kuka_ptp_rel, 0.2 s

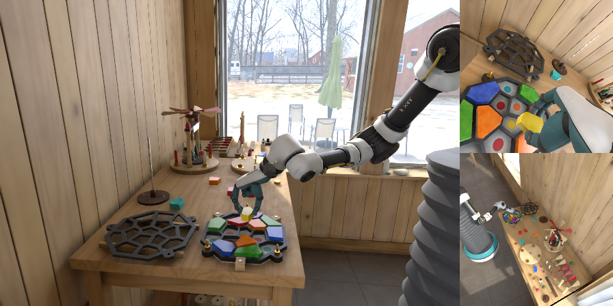R joints -12 36 106 3 -71 61, 376 -466 82, 0 -1 -100, 69 -72 0, 28, tips 15 24 125, 24 65 125, 7 69 125, -10 42 57, -22 42 51. Torso joints 461. Base. Camera 725 221 489, -38 -88 -29, -92 39 0

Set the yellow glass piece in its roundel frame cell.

PTP_REL {A1 1.22, A2 -2.32, A3 -2.47, A4 -0.29, A5 2.95, A6 -4.60}
GRIP(13.7)
